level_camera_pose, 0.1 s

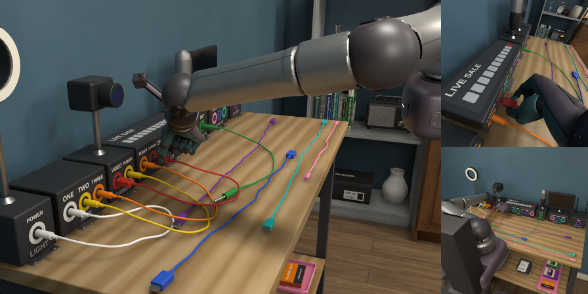R -122 347 963, -42 88 20, 39 -2 92, 6, tips 17 32 124, 15 61 125, 7 45 62, -11 43 56, -22 42 51. Base. Camera 1196, 0 32 95, 100 0 0
R469587491458588520539498592006t500500500i500500500m500500500r500500500l500500500 B500500500

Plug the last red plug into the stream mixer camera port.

R473587489458588520539498592000t502518494i503483494l500500499
